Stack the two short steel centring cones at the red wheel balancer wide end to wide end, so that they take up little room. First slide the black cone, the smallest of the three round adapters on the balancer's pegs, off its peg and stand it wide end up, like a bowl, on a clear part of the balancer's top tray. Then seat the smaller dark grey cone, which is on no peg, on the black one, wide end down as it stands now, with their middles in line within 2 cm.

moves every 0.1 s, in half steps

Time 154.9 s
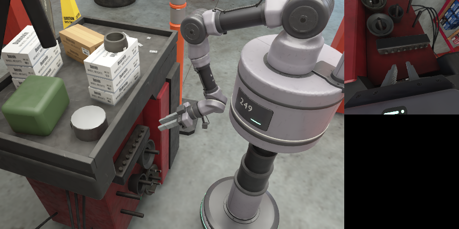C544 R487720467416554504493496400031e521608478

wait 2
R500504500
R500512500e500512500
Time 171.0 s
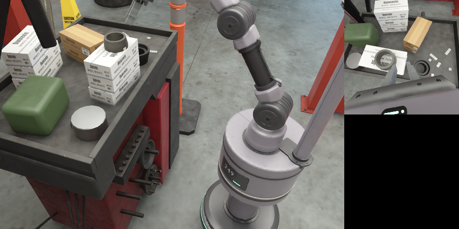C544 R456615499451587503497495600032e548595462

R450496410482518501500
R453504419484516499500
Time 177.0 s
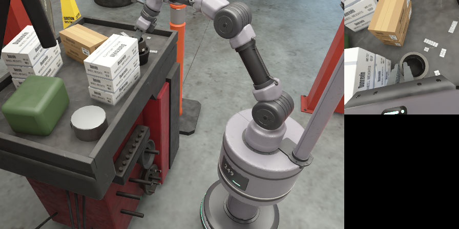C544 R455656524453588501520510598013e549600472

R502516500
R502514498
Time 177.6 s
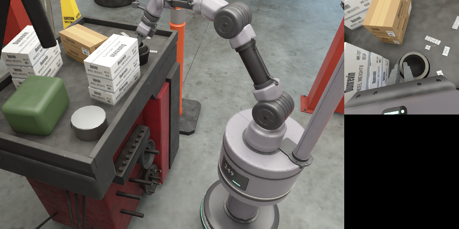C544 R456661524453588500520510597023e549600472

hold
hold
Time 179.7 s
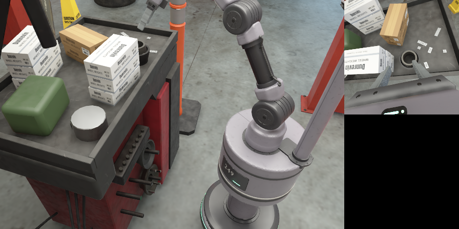C544 R469630524453588501520509598069e555595470

hold
hold
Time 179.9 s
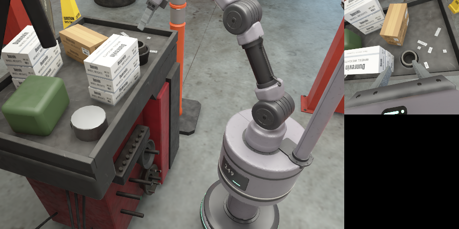C544 R469630524453588501520510598069e555595471

hold
hold
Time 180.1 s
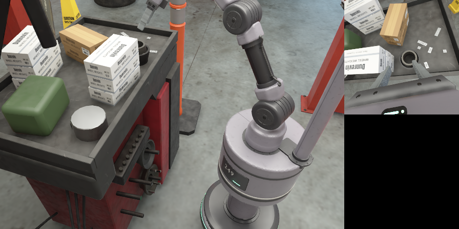C544 R469630524453588501520510598069e555595471

hold
hold
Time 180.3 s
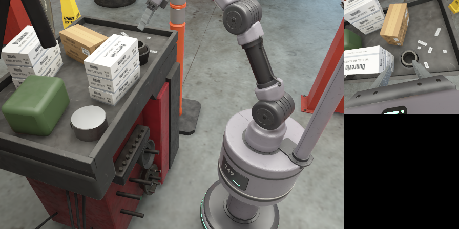C544 R469630524453588501520510598069e555595471

done
